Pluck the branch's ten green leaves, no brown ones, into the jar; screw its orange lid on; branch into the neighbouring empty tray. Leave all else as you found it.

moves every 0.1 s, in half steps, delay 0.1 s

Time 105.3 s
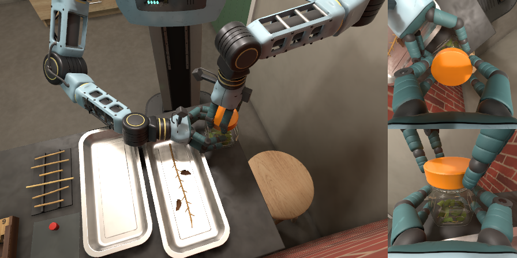C559 R516645339597521515515500401070t519456631i519542631m481545631r481453631e405630381 L520630340500600499548501588059t521536630i519460631m481461631r481537631e587573377

Rt500519499i500471496m500471497r500529497 Lt499482497i501530494m501529494r501471494
Rt500499500i500499500m500500501r500499500 Lt501500500i500499500m500500501r500499500
Rt500498500i500502500m500502500r500498500 Lt501502500i500498500m500498500r500502500
Rt500496500i500504501m500504500r500496500 Lt500504500i500496500m500496500r500504500
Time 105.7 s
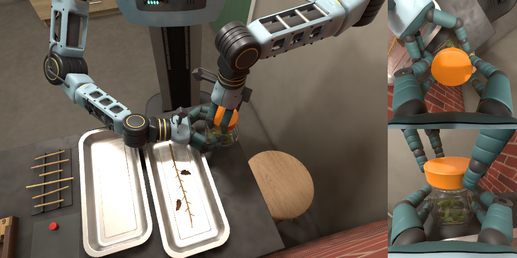C559 R516645339597521516516500401072t519455631i519543631m481546631r481452631e406630381 L520630340500600499548501588061t521536630i519459631m481461631r481538631e587573377

Rt500490500i500511501m500509500r500491500 Lt499511500i500491500m500490499r500510500
Rt500487500i500514501m500512500r500488500 Lt499515500i500487499m500487499r500513499
R498500502i500512500 L500498502t498511501i500492500m500491500r500510500
Rt500496500i500505500m500504500r500498500 Lt498504501i500498500m500497500r500505500
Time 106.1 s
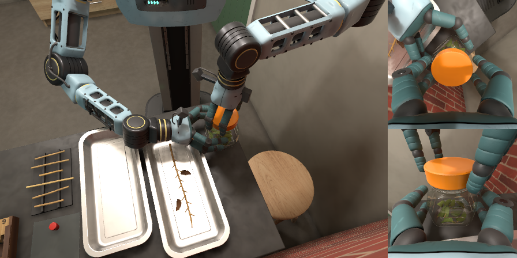C559 R516644339596521518518500402091t519445631i519553632m481555632r481444631e406629380 L520630340500600500549501587079t521546631i519452631m481452631r481546631e587573377

Rm500499500 Li500502500m500501500r500501500
Rr500503500 Lr500499500
Rt500501500 Lt499499500
hold
R488496500 L500484502
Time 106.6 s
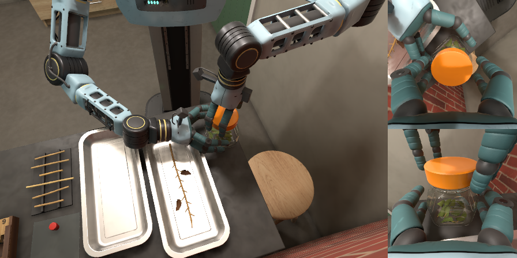C559 R516645339596521518518500402101t519441631i519558632m481558632r481442631e406629380 L520630340500600500549501587084t519550631i519450631m481450631r481550631e587573377

R469492495 L500458502
R442486489 L516436500
R415480485 L544426497
R413478485498498500500t500511500i500490500m500489500r500511500 L574432494
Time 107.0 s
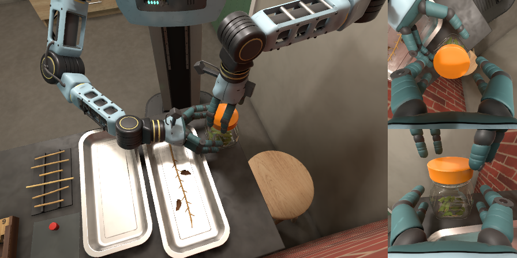C559 R510643337596521518518500402100t519442631i519558632m481558632r481442631e404629381 L521624340499600499549501587084t518550631i519450631m481450631r481550631e588571377

R433480488494496503500 L598446493
R458480492485484508500t500511500i500490500m500490500r500511500 L614460492
R472476492471470519500t500510493i500490497m500490494r500511494 L620468491e550500563
R479474493460456527500t500512487i500490492m500490489r500511489 L612474493e541500556
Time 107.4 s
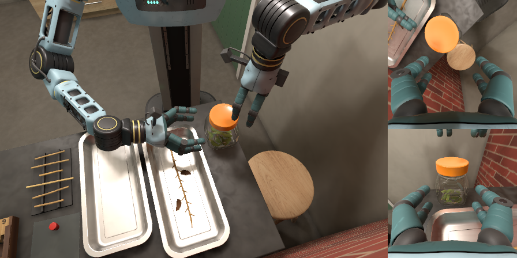C559 R500640335595524521522496403080t519453631i519549632m481548632r481452631e397626382 L537615338499600499549501587084t518550631i519450631m481450631r481550631e595569385

R479472493452448530500t500517482i500489487m500486485r500515484 L594478493e529498544
R477474494450446532500t500514485i500484483m500485484r500515484 L566484496
R474476492448446532500t500510489i500487485m500487487r500512487
R474478492449446534500t500509494i500489489m500491491r500509491
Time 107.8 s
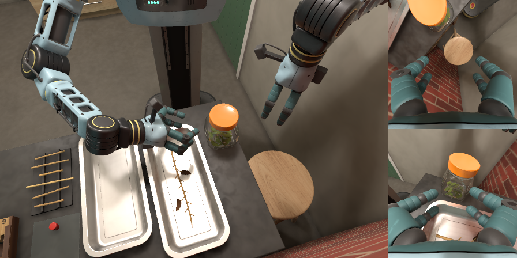C559 R496637334581546536550478416046t519472613i519533619m481532616r481469616e399618372 L552612337499600500549501587084t518550631i519450631m481450631r481550631e601569394

R474482490447446535500t500509497i500491493m500492494r500508495
R474486490447444535500t500510499i500492496m500491497r500509497
R474490486449444534500t500505500i500491498m500490499r500509499
R475496486448444532500t500504500i500494499m500495500r500505500e531440465
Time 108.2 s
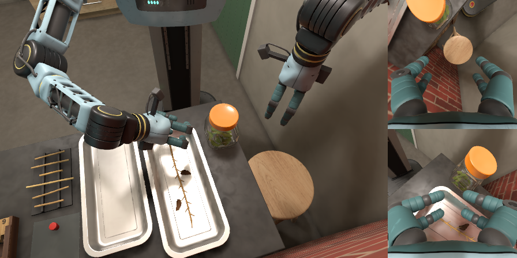C559 R492635333558571540577468444024t519482609i519523610m481522609r481479609e404608364 L553612337500600500549501587084t518550631i519450631m481450631r481550631e602569395

R475500486448446532500i500495500m500496500r500504500
R477506485448446532500t500502499i500498499m500498499r500502499
R477510485449446534500t500505497i500494496m500493496r500506496
R480514487447446535500t500500501i500498500m500499500r500501500
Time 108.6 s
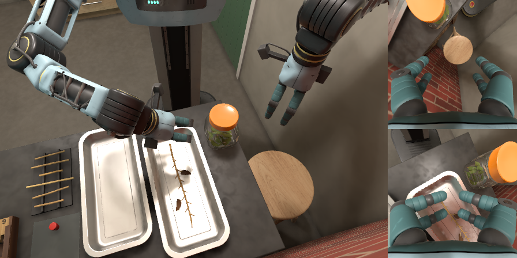C559 R487636330533589531594472480016t519485609i519517609m481516609r481484609e409599359 L553612337500600500549501587084t518550631i519450631m481450631r481550631e602569395

R484518490446446533500t500499501
R487522494452450530500
R492526499461460524500
R496526501473472518500
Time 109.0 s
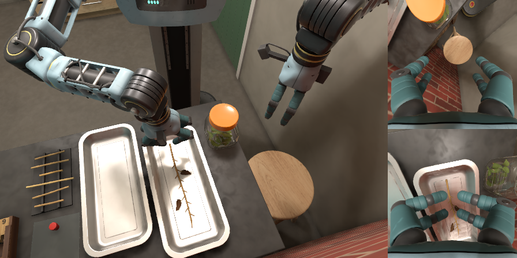C559 R485639327510599510598489515014t519485609i519515609m481515609r481485609e411595357 L553612337500600500549501587084t518550631i519450631m481450631r481550631e602569395

R498522502
R498516502
R498508502498498500500
hold
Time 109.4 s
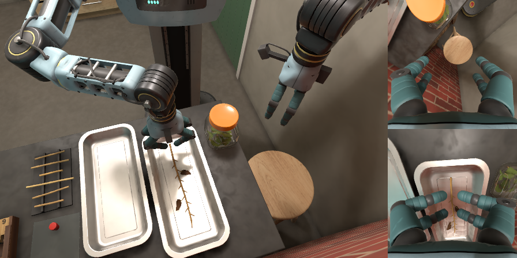C559 R484643327503600501597497524015t519485609i519515609m481516609r481485609e412594357 L553612337500600500549501587084t518550631i519450631m481450631r481550631e602569395

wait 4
R496500503
hold
hold
hold
R496526503499496504500
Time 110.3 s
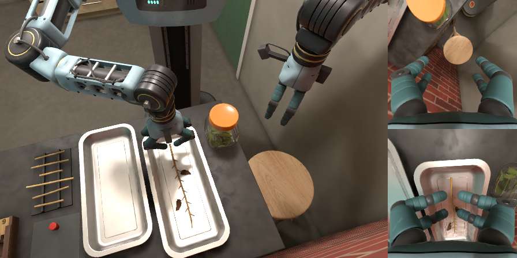C559 R484643327503600501597497524015t519485609i519515609m481516609r481485609e412595357 L553612337500600500549501587084t518550631i519450631m481450631r481550631e602569395

R497552505497494507500
R497570505
R498572502
R498562502
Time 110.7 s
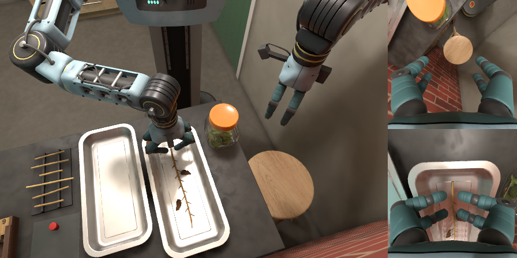C559 R484651327500600500596500527015t519485609i519515609m481516609r481485609e413597357 L553612337500600500549501587084t518550631i519450631m481450631r481550631e602569395

R498550502 L498498502
R498536502
R498524502
hold
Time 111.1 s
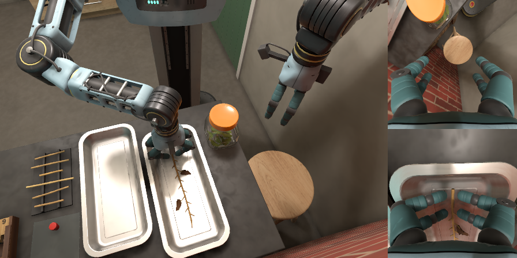C559 R484659327500600500596500527015t519485609i519515609m481516609r481485609e414601359 L553612337500600500549501587084t518550631i519450631m481450631r481550631e602569395

R498506502
hold
hold
Rt500505500i500495500m500495500r500505500
R498502502
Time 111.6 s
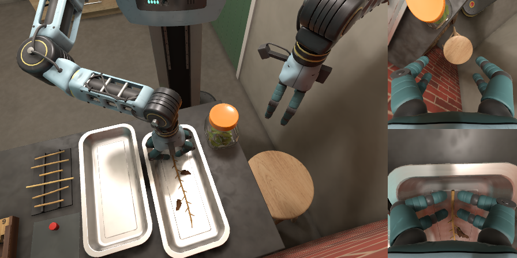C559 R484660327500600500596500527014t519485609i519515609m481515609r481485609e414601359 L553612337500600500549501587084t518550631i519450631m481450631r481550631e602569395

hold
Rt500504500i500496500m500495500r500505500
Rt500504501i500496501m500496501r500504501
Rt500504501i500496501m500496501r500504501
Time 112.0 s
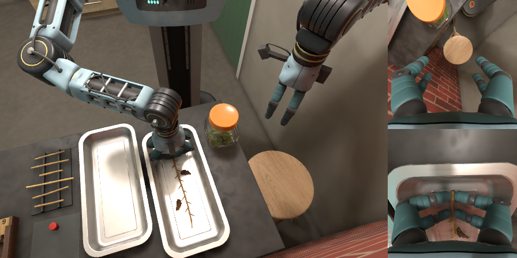C559 R484660327500600500596500527003t519491608i519510608m481510609r481490608e414601359 L553612337500600500549501587084t518550631i519450631m481450631r481550631e602569395

Rt500504501i500496501m500496501r500504501
Rt500502498i500496497m500496497r500504497
Rt500501498i500497497
hold
Rm500498499r500502499
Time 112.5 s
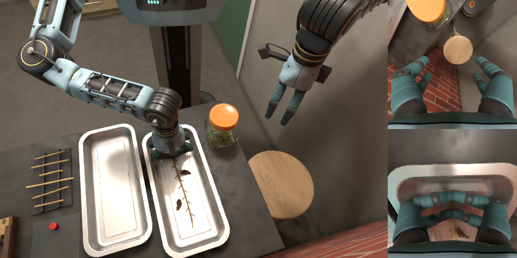C559 R484660327500600500596500527000t519494608i519506608m481506608r481494608e414601359 L553612337500600500549501587084t518550631i519450631m481450631r481550631e602569395

Rm500498499r500502499
Rt500502499m500497498r500503498
Ri500497498
Ri500496498m500496498r500504498
R498494502t500503498i500496497m500495497r500505497
R498484502i500495497
R498470500i500495496m500494496r500506496
R498458500t500504497i500494496m500494495r500506495
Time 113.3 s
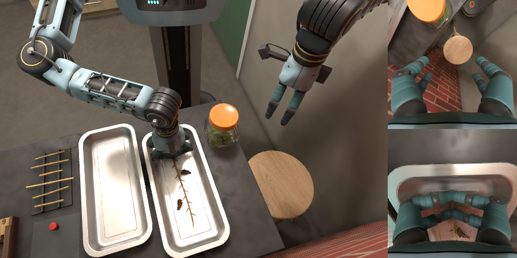C559 R484659327500600500596500527000t519494608i519506608m481506608r481494608e413601359 L553612337500600500549501587084t518550631i519450631m481450631r481550631e602569395

R498444502i500494495m500493495r500507495
R498434502t500505497i500493495m500493494r500508494
R490424502t500505496i500492494m500492493
R478418501m500491493r500509493
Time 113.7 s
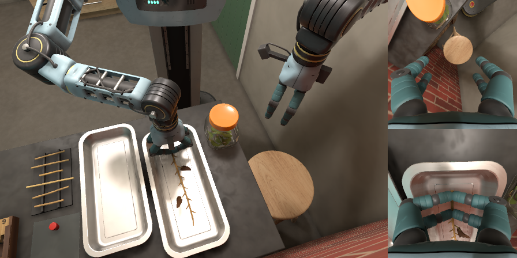C559 R484652327500600500596500527000t519494608i519506608m481506608r481494608e413598358 L553612337500600500549501587084t518550631i519450631m481450631r481550631e602569395

R441432501t500506495i500491493
R401452501
R371476502500500502500i500490492m500490491r500510491
R357490502
